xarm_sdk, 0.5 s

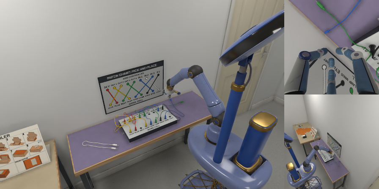R 666 -95 155, 46 -31 -83, 10 95 -30, 27, tips 0 -21 146, 19 10 146, -19 10 146. Base. Camera -402 878 1157, 69 -44 -57, -57 -82 -6
arm.set_servo_cartesian([666.3, -95.2, 155.1, -160.3, 27.7, -176.6])
arm.set_gripper_position(160)
arm.move_thumb(0.0, -21.2, 146.4)
arm.move_index(18.9, 10.4, 146.4)
arm.move_middle(-18.7, 10.3, 146.3)
base.move(0.0, 0.0, 0.0)

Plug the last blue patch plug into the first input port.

arm.set_servo_cartesian([669.6, -134.3, 133.0, -142.1, 15.7, -142.9])
arm.set_gripper_position(161)
arm.move_thumb(0.0, -21.0, 146.3)
arm.move_index(18.9, 10.3, 146.4)
arm.move_middle(-19.5, 10.9, 146.1)
base.move(0.0, -0.2, 0.0)
